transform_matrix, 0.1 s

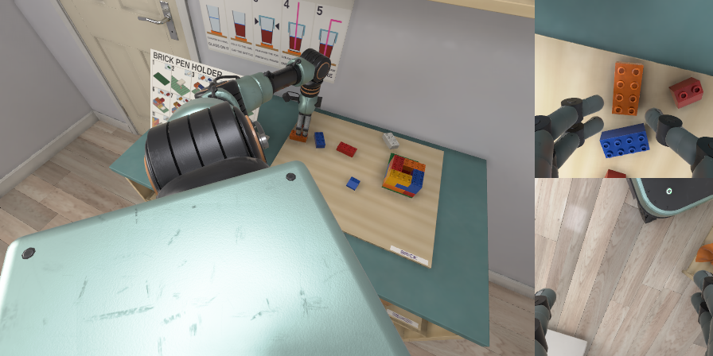R 249 -332 654, 0 0 -100, 34 94 0, 126, tips 0 -75 146, 12 74 147, -12 74 147. L 412 641 870, 0 -1 -100, 58 82 -1, 39, tips 0 29 146, 12 -27 147, -12 -27 147. Base. Head 71 55. Camera 75 69 1498, 19 53 -82, 94 -33 0
right matrix: -0.939 0.344 -0.002 0.249 0.344 0.939 0.000 -0.332 0.002 -0.001 -1.000 0.654; gripper: 0.126; thumb: 0.000 -0.075 0.146; index: 0.012 0.074 0.147; middle: -0.012 0.074 0.147
left matrix: -0.818 0.576 -0.005 0.412 0.576 0.818 -0.008 0.641 -0.001 -0.010 -1.000 0.870; gripper: 0.039; thumb: 0.000 0.029 0.146; index: 0.012 -0.027 0.147; middle: -0.012 -0.027 0.147
base: 0.000 0.000 0.000
head: 1.235 0.968

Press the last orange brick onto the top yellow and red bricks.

right matrix: -0.939 0.344 -0.004 0.249 0.344 0.939 0.001 -0.332 0.004 -0.001 -1.000 0.653
left matrix: -0.789 0.614 -0.006 0.405 0.614 0.789 -0.004 0.651 0.002 -0.007 -1.000 0.868
